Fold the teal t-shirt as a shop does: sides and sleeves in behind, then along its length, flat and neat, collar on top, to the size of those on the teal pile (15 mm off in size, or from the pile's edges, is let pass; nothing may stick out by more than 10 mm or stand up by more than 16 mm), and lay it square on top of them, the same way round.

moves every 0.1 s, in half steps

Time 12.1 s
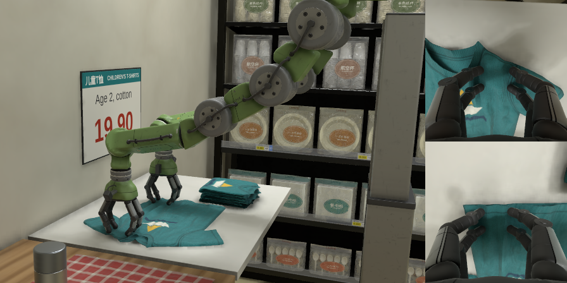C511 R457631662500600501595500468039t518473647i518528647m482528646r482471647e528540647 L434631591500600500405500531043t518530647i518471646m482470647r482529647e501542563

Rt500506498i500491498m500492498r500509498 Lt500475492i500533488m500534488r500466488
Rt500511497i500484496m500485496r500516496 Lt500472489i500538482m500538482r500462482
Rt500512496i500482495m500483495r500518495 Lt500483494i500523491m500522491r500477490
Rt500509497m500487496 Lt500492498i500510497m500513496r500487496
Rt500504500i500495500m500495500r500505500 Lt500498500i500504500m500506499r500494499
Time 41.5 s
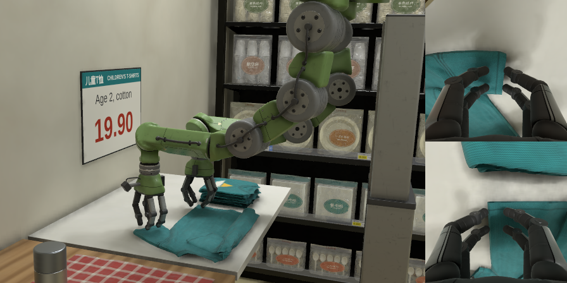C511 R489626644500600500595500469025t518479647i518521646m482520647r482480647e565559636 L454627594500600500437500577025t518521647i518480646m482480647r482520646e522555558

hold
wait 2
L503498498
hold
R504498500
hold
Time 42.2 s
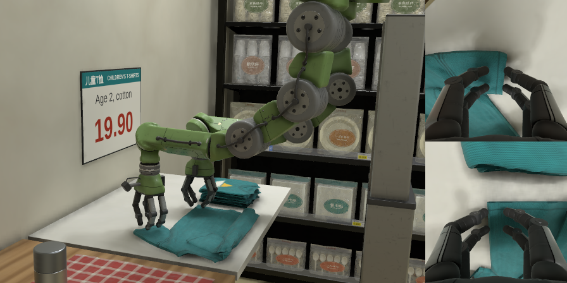C511 R489626644500600500595500469025t518479647i518521646m482520647r482480647e566559636 L454627594500600500437500577025t518521647i518480646m482480647r482520646e522555558

R502498499 L503498501
R500500500 L503500501
R502504499 L502502499
R502508499 L502506499
R502512499 L502510499
R502514499 L502512499
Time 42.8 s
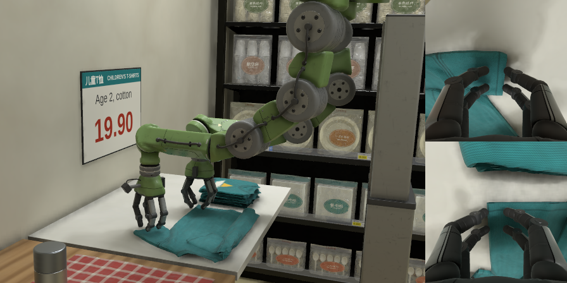C511 R489627644501600500595500469025t518479647i518521646m482520647r482480647e565560636 L454628594500600500437500577025t518521647i518480646m482480647r482520646e522555558

R502514499 L502512499
R502512499 L502510499
R502510499 L502508499
L502504499
hold
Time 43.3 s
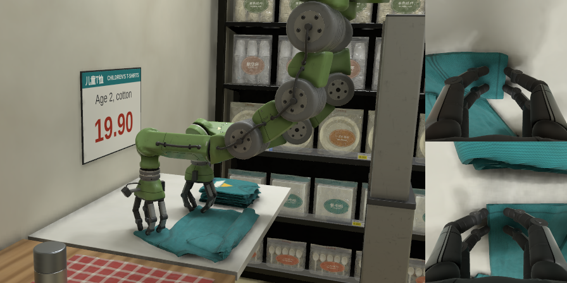C511 R489631644500600500595500469025t518479647i518521646m482520646r482480647e565560636 L454631594500600500437500577025t518521647i518480646m482480646r482520646e521555559

R502502499t500502500i500498500m500499500r500502500 Lt500499500
Rt500506498i500492498m500492498r500509497 L502502499t500494498i500507498m500507498r500493498
Rt500511496i500485495m500485495r500517494 Lt500490496i500514495m500514495r500486495
Rt500513495i500481493m500481493r500519492 Lt500487495i500518493m500518493r500482493
Rt500507497i500489496m500489496r500511496 Lt500492497i500511496m500512496r500488496
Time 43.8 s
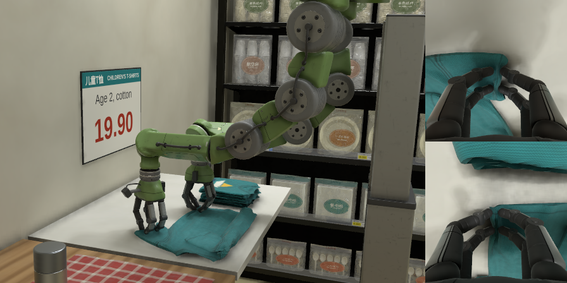C511 R489631644501600500595500469009t518487644i518511644m482511644r482490643e565560636 L454631594500600500437500577010t518514644i518488644m482488644r482512644e521555559

Rt500502500i500498500m500497500r500503500 Lt500497500i500504499m500504499r500496499
Rt500499501i500502501m500500501r500500501 Lt500500501i500499502m500501501r500499501
Rt500500501i500501501m500499500r500501500 Lt500499501i500501501m500502500r500498500
Rt500502500i500498500m500496499r500504499 Lt500498500i500502500m500504499r500496499
Rt500503500i500496500m500495499r500505499 Lt500497500i500504499m500505499r500495499
Rt500506499i500492498m500491497r500509497 Lt500496499i500505498m500506498r500494498
Rt500509496i500488495m500487494r500513494 Lt500494498i500508497m500509497r500491497
Rt500519491i500475486m500474485r500526485 Lt500485492i500521489m500522488r500477488
Rt500527484i500466476m500464475r500536475 Lt500475485i500533477m500535476r500465476
Ri500465475m500464474 Lt500474484i500534476m500536475r500464475
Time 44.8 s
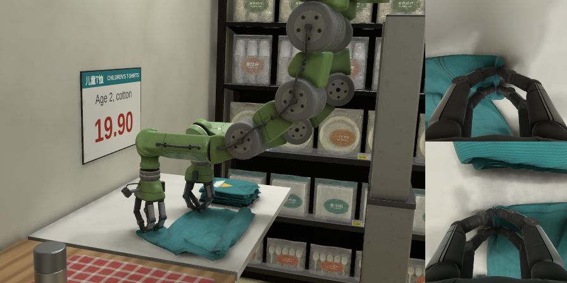C511 R489631644500600500595500469000t518492645i518507644m482508644r482493644e565560636 L454631594500600500437500577000t518508644i518494643m482492644r482508644e522555559

Rt500526483m500463474r500536474 Li500534476
Rt500526483 Lr500464475
Lm500536475
hold
Rr500533476
Rr500533476
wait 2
R502498499 L503496501
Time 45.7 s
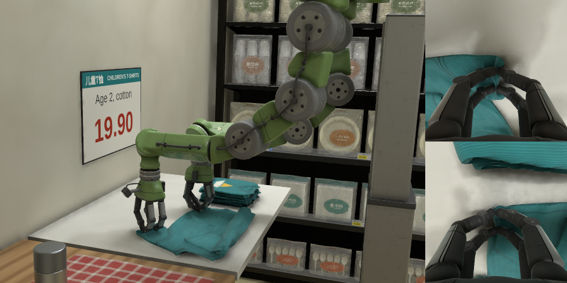C511 R489631644500600500595500469000t518492645i518507644m482507644r482496643e565560636 L454631594500600500437500577000t518508644i518495643m482492644r482508644e522555559

R503496498 L504492500500498500500
R503492498501500502500 L506486498
R504488500502500503500 L505480497500496500500
R506488498 L505480497500496500500
R506488498499500503500 L505480497500496500500i500533476
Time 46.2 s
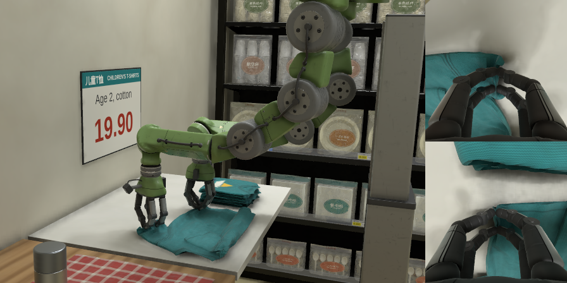C511 R490629644499600501595501469000t518492645i518507644m482507644r482496643e567560636 L455628594500600500435500576000t518507644i518495643m482492644r482508644e523555558

R504488500500500504500 L506478498500496500500
R504488500 L506478498500496500500
R503488498501500502500 L506480498500496500500
R503488498501500502500 L505480497
R504492500501500502500 L505484497500498500500
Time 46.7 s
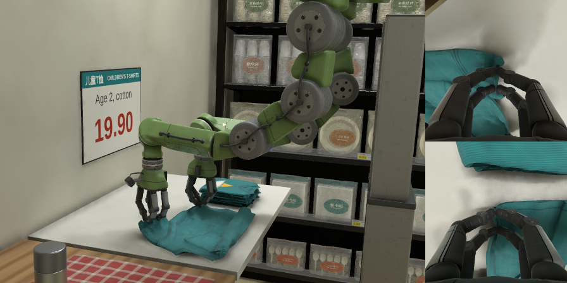C511 R490626644497600501595504469000t518492645i518507644m482507644r482496643e569560635 L456623593499600500432499574000t518507644i518495643m482492644r482508644e524555557

R504494500 L505490497
L502494499500498500500
hold
R502498499
hold
